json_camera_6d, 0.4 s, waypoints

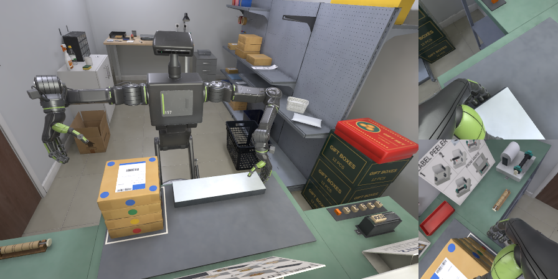R -460 36 704, 67 69 27, -71 70 -6, 80, tips 15 -1 124, 21 94 125, 4 95 125, -13 95 121, -27 96 107. L 243 196 1054, -50 85 17, -83 -42 -37, 75, tips 15 1 124, 21 -89 126, 4 -89 126, -13 -88 122, -28 -96 107. Base. Camera 1612, 6 -82 -57
{"right": {"position": [-0.460, 0.036, 0.704], "rotation": [0.231, 0.153, -0.961, -0.708, 0.704, -0.058], "gripper": 0.080, "thumb": [0.015, -0.001, 0.124], "index": [0.021, 0.094, 0.125], "middle": [0.004, 0.095, 0.125], "ring": [-0.013, 0.095, 0.121], "little": [-0.027, 0.096, 0.107]}, "left": {"position": [0.243, 0.196, 1.054], "rotation": [0.243, 0.328, -0.913, -0.829, -0.418, -0.371], "gripper": 0.075, "thumb": [0.015, 0.001, 0.124], "index": [0.021, -0.089, 0.126], "middle": [0.004, -0.089, 0.126], "ring": [-0.013, -0.088, 0.122], "little": [-0.028, -0.096, 0.107]}, "base": [0.000, 0.000, 0.000]}

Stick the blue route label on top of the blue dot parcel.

{"right": {"position": [-0.460, 0.036, 0.704], "rotation": [0.230, 0.152, -0.961, -0.706, 0.705, -0.057], "gripper": 0.081, "thumb": [0.015, -0.001, 0.125], "index": [0.021, 0.094, 0.125], "middle": [0.004, 0.095, 0.125], "ring": [-0.012, 0.095, 0.122], "little": [-0.027, 0.096, 0.107]}, "left": {"position": [0.256, 0.140, 1.018], "rotation": [0.242, 0.316, -0.918, -0.822, -0.435, -0.366], "gripper": 0.073, "thumb": [0.015, 0.000, 0.125], "index": [0.021, -0.090, 0.126], "middle": [0.004, -0.088, 0.125], "ring": [-0.013, -0.094, 0.122], "little": [-0.028, -0.096, 0.106]}, "base": [0.000, 0.000, 0.001]}
